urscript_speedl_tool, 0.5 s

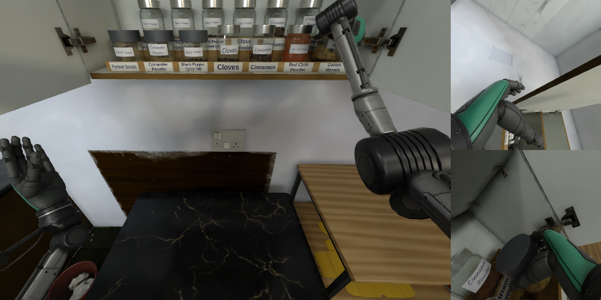R 351 24 661, 3 30 95, 100 -1 -3, 87, tips 15 -7 125, 21 94 125, 4 96 125, -13 94 121, -27 89 109. L -430 210 296, 14 -94 31, 90 -1 -44, 96, tips 15 14 122, 21 -108 123, 4 -109 124, -12 -108 121, -28 -104 102. Base. Head 0 36. Camera 1530, 0 58 81, 100 0 0

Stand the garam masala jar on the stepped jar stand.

speedl(in_tool([-0.030, 0.000, 0.013, 0.00, 0.00, 0.00]), a=5) # right
rq_move(65) # right
set_thumb([0.000, 0.000, 0.000]) # right
set_index([0.000, 0.000, 0.000]) # right
set_middle([0.000, 0.000, 0.000]) # right
set_ring([0.000, 0.000, 0.000]) # right
set_little([0.000, 0.000, 0.000]) # right
speedl(in_tool([0.000, 0.000, 0.000, 0.00, 0.00, 0.00]), a=5) # left
rq_move(0) # left
set_thumb([0.000, 0.000, 0.000]) # left
set_index([0.000, 0.000, 0.000]) # left
set_middle([0.000, 0.000, 0.000]) # left
set_ring([0.000, 0.000, 0.000]) # left
set_little([0.000, 0.000, 0.000]) # left
set_base([0.000, 0.000, 0.000])
set_head([0.00, 0.00])
